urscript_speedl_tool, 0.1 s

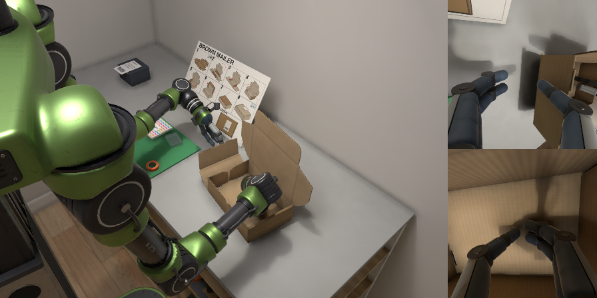R 110 1016 809, 12 97 20, 52 11 -85, 5, tips 0 -12 145, 12 11 146, -12 11 146. L -21 952 1070, 48 83 -28, 44 -51 -74, 45, tips 0 32 146, 12 -30 147, -12 -30 147. Base. Camera 1839, 0 68 73, 100 0 0

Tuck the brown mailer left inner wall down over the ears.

speedl(in_tool([0.000, 0.000, 0.000, 0.00, 0.00, 0.00]), a=5) # right
rq_move(220) # right
set_thumb([0.000, 0.000, 0.000]) # right
set_index([0.000, 0.000, 0.000]) # right
set_middle([0.000, 0.000, 0.000]) # right
speedl(in_tool([-0.020, -0.012, 0.081, -0.36, 0.00, -0.16]), a=5) # left
rq_move(163) # left
set_thumb([0.000, 0.000, 0.000]) # left
set_index([0.000, 0.000, 0.000]) # left
set_middle([0.000, 0.000, 0.000]) # left
set_base([0.000, 0.000, 0.00])
